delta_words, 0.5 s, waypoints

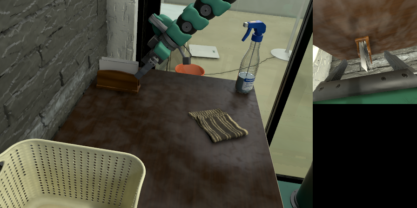R -12 465 924, -61 78 9, -15 0 -99, 110. Camera 1284, 4 55 83, 100 -8 0

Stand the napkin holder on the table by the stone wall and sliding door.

R right 42 up 54 near 6 tipaway 0
